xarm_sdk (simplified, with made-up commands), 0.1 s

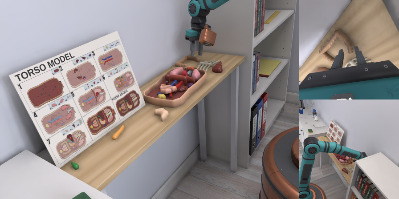R 613 -348 789, 10 7 -99, -79 -60 -13, 34. Camera 411 1032 1292, 29 -83 -47, -96 -26 -13
arm.set_servo_cartesian([613.1, -347.6, 789.2, -172.7, -0.4, -52.6])
arm.set_gripper_position(263)

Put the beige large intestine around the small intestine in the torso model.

arm.set_servo_cartesian([613.0, -348.0, 785.0, -172.7, -0.3, -52.7])
